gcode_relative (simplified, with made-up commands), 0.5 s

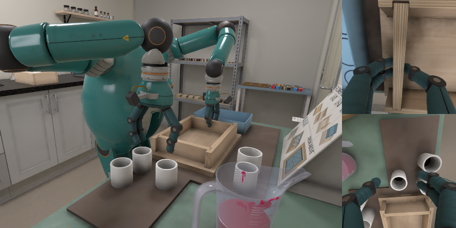R 376 -396 1007, -1 0 -100, -100 4 1, 71, tips 0 -45 145, 12 43 146, -12 43 146. L 365 75 916, 1 5 -100, -4 -100 -5, 11, tips 0 14 144, 12 -14 146, -12 -14 146. Base. Camera 631 -788 1214, -46 84 -28, 87 48 3

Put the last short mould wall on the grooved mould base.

T1 G91 G1 X0.0 Y0.0 Z0.0 A0.0 B0.0 C0.0 S71.4
T2 G91 G1 X6.5 Y0.0 Z-3.2 A0.0 B0.0 C0.0 S0.2
